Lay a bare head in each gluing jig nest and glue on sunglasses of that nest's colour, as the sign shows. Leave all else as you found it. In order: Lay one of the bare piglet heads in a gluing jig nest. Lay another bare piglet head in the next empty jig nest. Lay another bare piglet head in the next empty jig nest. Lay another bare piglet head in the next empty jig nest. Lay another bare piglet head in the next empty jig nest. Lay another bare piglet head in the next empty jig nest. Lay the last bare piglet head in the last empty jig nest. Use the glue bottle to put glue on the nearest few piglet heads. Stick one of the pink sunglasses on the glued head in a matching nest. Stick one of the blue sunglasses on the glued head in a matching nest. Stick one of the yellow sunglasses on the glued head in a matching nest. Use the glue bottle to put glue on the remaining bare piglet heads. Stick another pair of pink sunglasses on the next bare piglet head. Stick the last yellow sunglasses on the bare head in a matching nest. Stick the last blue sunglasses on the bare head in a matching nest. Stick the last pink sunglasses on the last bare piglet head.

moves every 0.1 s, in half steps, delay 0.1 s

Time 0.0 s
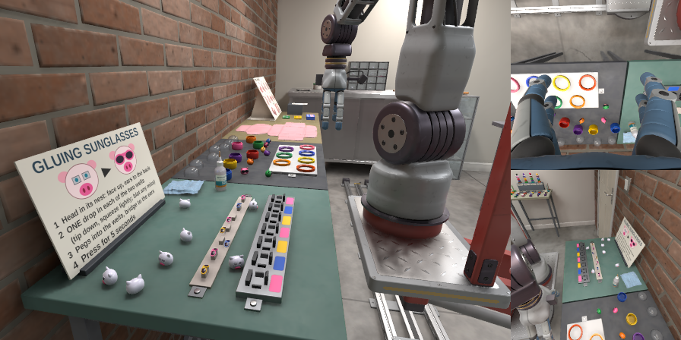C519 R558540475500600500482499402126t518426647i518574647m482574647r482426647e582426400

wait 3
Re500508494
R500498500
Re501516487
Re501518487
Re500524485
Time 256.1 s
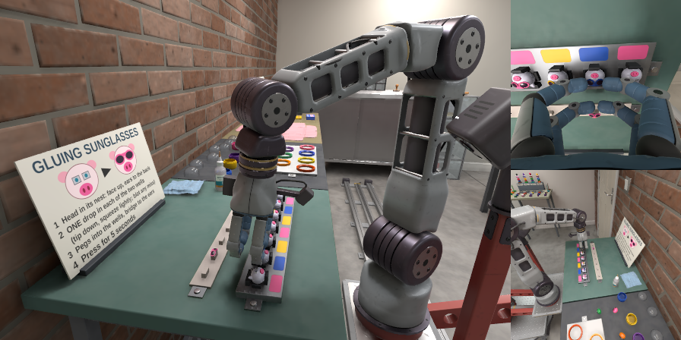C519 R500578360494600502480501402018t518482630i518517630m482510628r482491628e587493399

hold
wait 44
R500504500t500502499i500496499
Rt500500499i500499500
R500502500t500499500i500501500m500501500r500499500
Rt500499500
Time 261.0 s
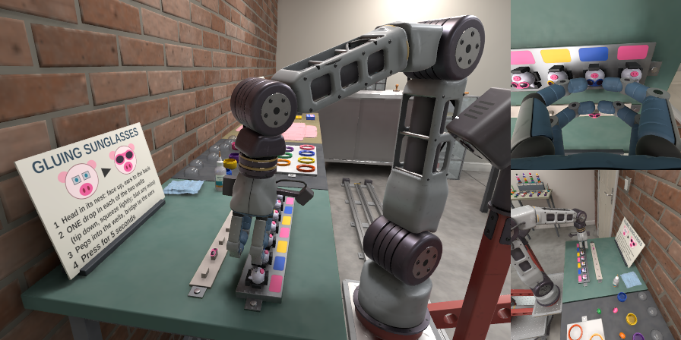C519 R500578360494600502480501402018t518482630i518516630m482510628r482491628e586493399

R500500500t500499500i500502500m500502500r500498500
Rt500498500i500502500m500502500r500498500
Rt500495500i500505500m500506500r500494500
Ri500505500m500509501r500490501
Rt500498501i500503501m500509502r500491502
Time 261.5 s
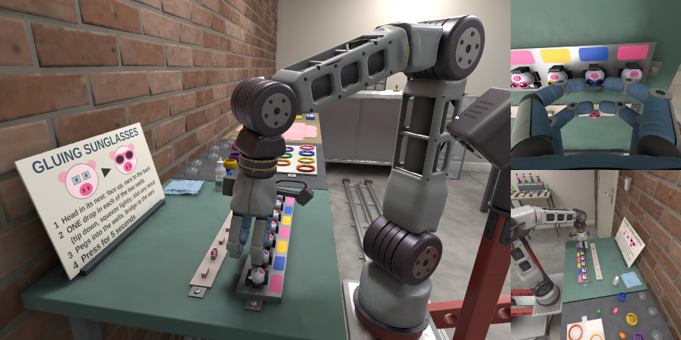C519 R500578360493600503480501402024t518479630i518519630m482512628r482488628e587493399

hold
Rr500497501
Rt500501500r500498501
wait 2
R500496500m500501500
R495490502t500499500i500501500m500502500r500498500
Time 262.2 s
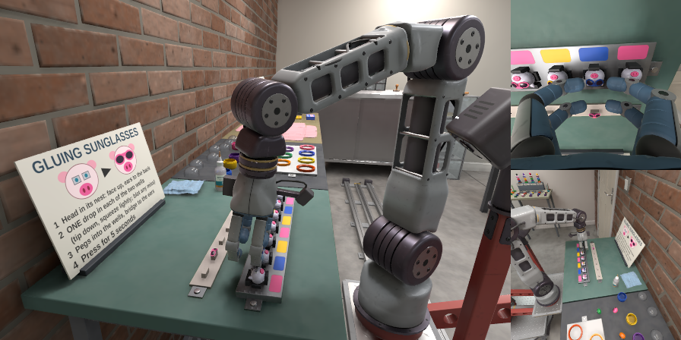C519 R500578360493600503480501402028t518478631i518522631m482521630r482478630e587493399

R468482509499500497500
R438482516495500496500
R409498524495498491500
R401516528496496488500
R425524520498496488500
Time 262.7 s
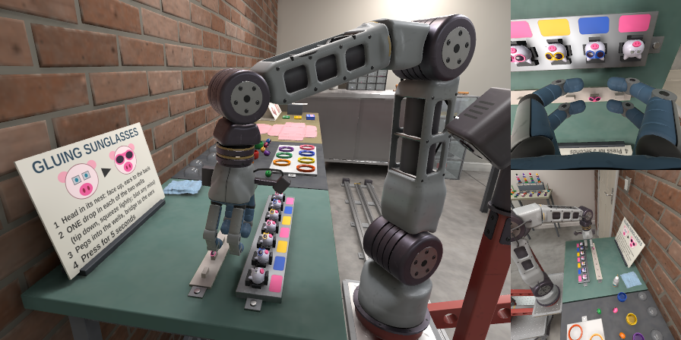C519 R489575362496600500480499402030t518477631i518523631m482523630r482477630e578494396

R464518509
R490510503
R498504499500500500500
R500500500
hold
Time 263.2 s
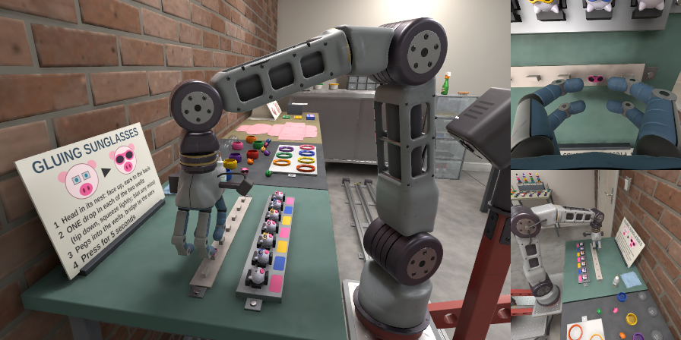C519 R479579365502600499482499402030t518477631i518523631m482523630r482477630e566495393

hold
R500506500
R501510498
R501512498
R502512501
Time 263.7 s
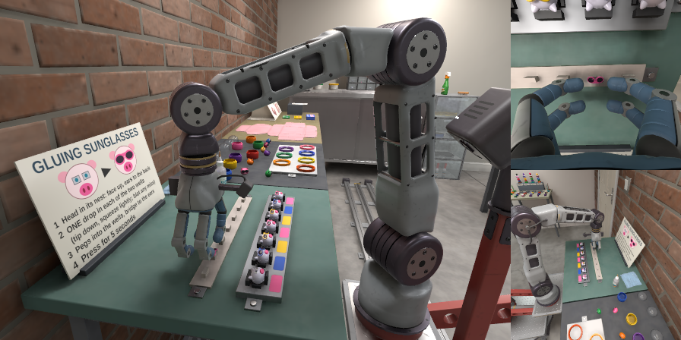C519 R479580365502600499482499402030t518477631i518523631m482523630r482477630e566496393

R499510502
R500508500t500503500i500498499m500498500r500502500
R500506500t500506500i500494499m500495500r500505500
R500504500
Ri500495500m500495500r500505500
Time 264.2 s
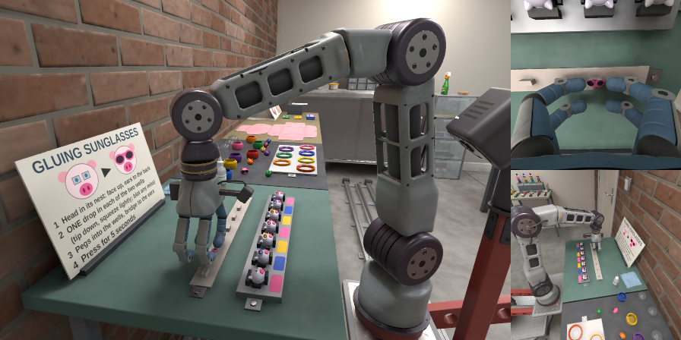C519 R479582365502600499482499402026t518480631i518521631m482521630r482478630e566496392

Rt500502500i500496500m500495500r500505500
Rt500498500i500499500m500499500r500501500
Rt500500498i500497498m500497498r500503498
Ri500496498m500497498r500503498
R500498500t500503499i500494498m500495498r500505498
R500494500
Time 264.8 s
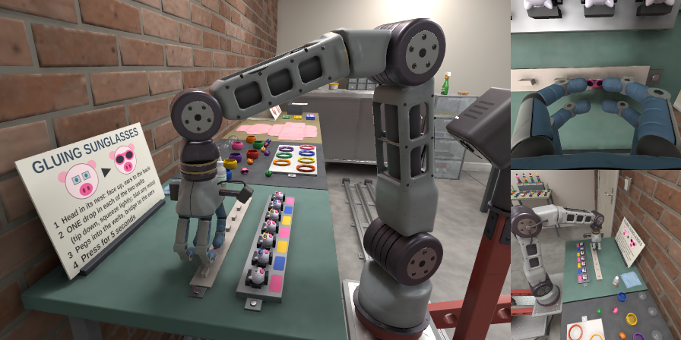C519 R479582365502600499482499402019t518482630i518516630m482515629r482485629e565496392

R508482490501500503500t500504499
R524466477500500504500t500505498i500494498m500498500r500502500
R549458453500500504500
R574464426
R582480418502498501500
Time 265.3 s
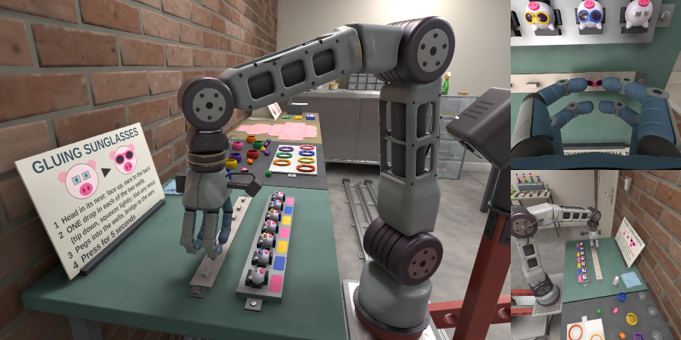C519 R484577360500600499482499402018t518482631i518516631m482511628r482489628e571495393

R567500434503496497500
R540514458
R518514481
R504506495
R500502500
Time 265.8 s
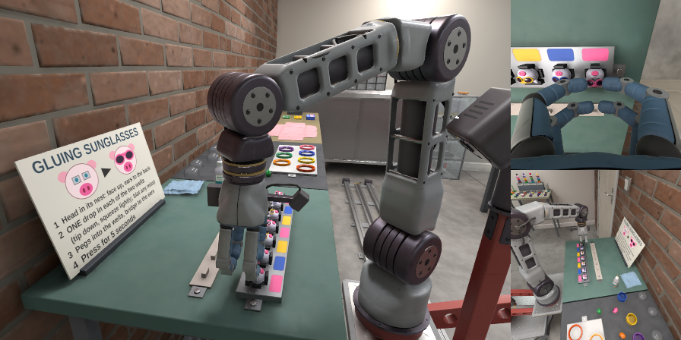C519 R498576347501600502484502401018t518482631i518516631m482510628r482489628e577494393

hold
hold
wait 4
R500506500
R500510500500498500500
R500510500
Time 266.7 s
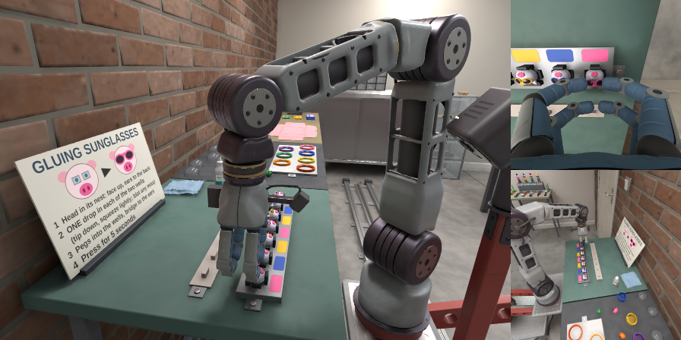C519 R498576347501600501484501401018t518482631i518516631m482510628r482489628e577494393

hold
hold
hold
R500502500
R500506500
R500506500
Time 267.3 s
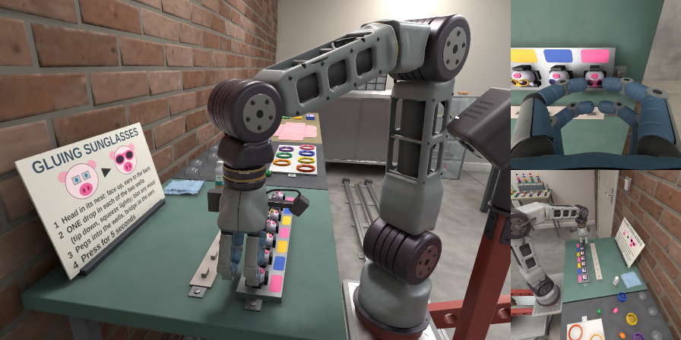C519 R498578347501600501485501401018t518482631i518516631m482510628r482489628e577494393

R500506500
hold
hold
hold
hold
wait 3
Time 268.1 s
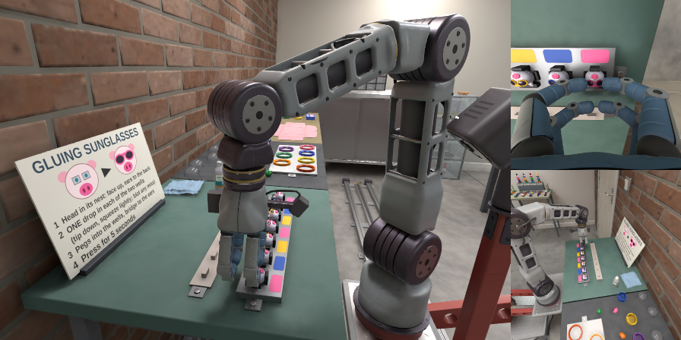C519 R498578347501600501485501401018t518482630i518516630m482510628r482489628e577494393

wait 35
Rt500503499i500493497
hold
hold
hold
hold
hold
hold
hold
hold
hold
hold
hold
hold
hold
hold
Rt500502500i500496499
R500502500t500501500i500499500
Rt500499500i500501500m500501500r500499500
hold
Rt500498500i500502500m500502500r500498500
R500500500t500498500i500502500m500502500r500498500
Rt500494501i500506500m500506500r500494500
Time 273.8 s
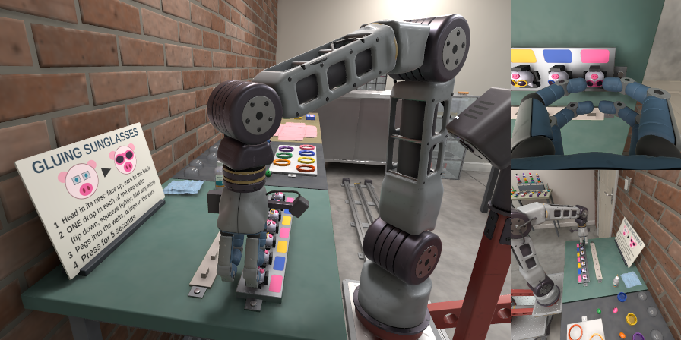C519 R498579347501600501485501401020t518481630i518517630m482511628r482488628e577494393

Rt500496500i500505500m500509501r500492501
Rt500499500i500503500m500508502r500492502
hold
Rm500503501
hold
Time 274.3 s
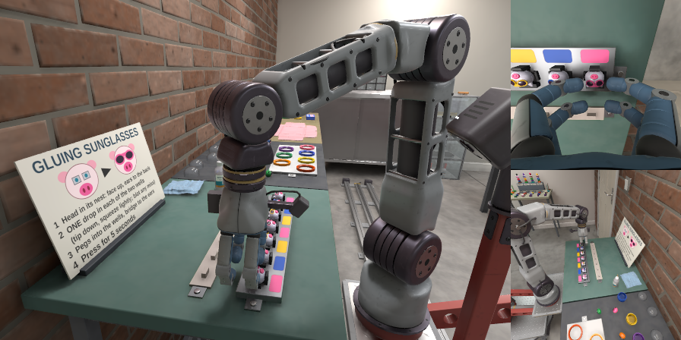C519 R498578347501600501485501401029t518477630i518522630m482520630r482480630e577494393

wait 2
R500496500r500499500
R500492500t500499500i500502500m500502500r500498500
R502478501t500495500i500505500m500505500r500494500
R506462500499500502500t500492501i500508500m500508500r500491500
R521434495496500505500t500490503i500510503m500511503r500489503
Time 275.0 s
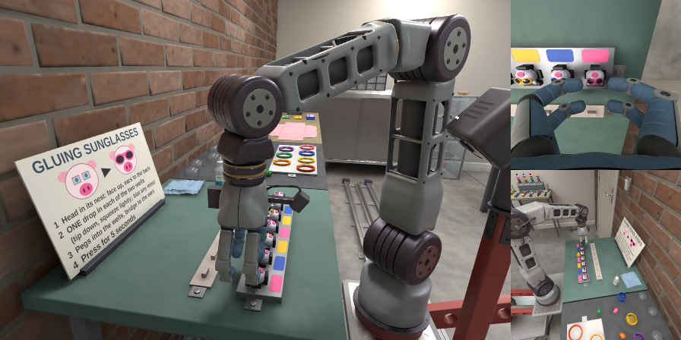C519 R499576347501600501485501401034t518475630i518525630m482525630r482475630e577494393

R538412491495500507500t500489508i500511508m500512508r500489508
R556398490t500493506i500509508r500492508
R565396489
R563412488501500498500t500499501
R552436488502500494500t500499501
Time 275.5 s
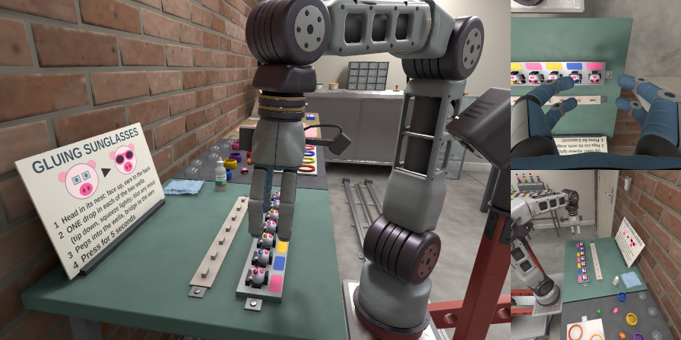C519 R510552345497600499485498401059t518463638i518538639m482538638r482462639e588493400

R533470492503500493500t501500500
R517494496503500493500t500501500
Rt500499500
R500504500
R500502500
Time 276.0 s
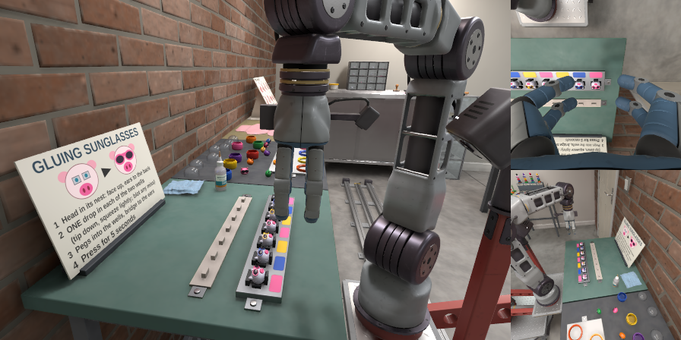C519 R517547343501600501485501401060t519463638i518538639m482538638r482462639e589494401

hold
hold
hold
hold
hold
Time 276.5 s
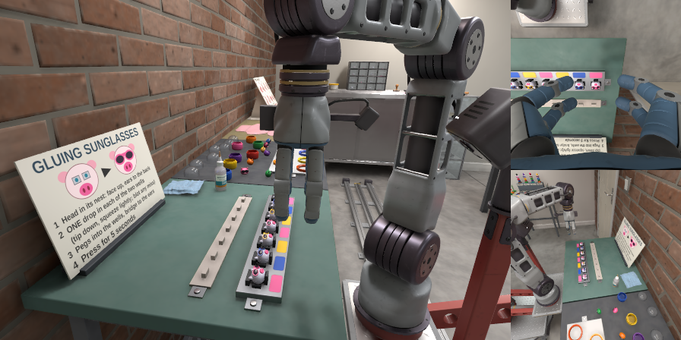C519 R517547343501600501485501401060t519462638i518538639m482538638r482462639e589494401

hold
hold
hold
hold
hold
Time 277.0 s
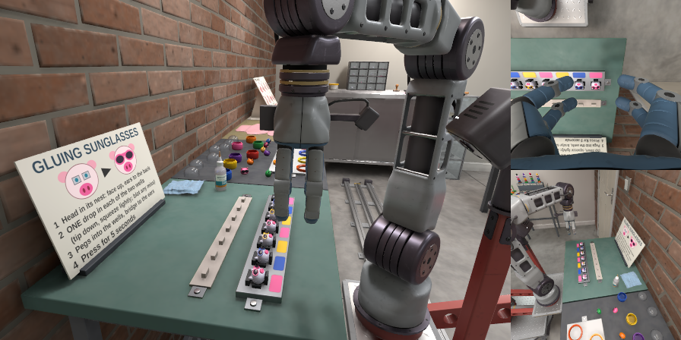C519 R517547343501600501485501401060t519462638i518538639m482538638r482462639e589494401

done
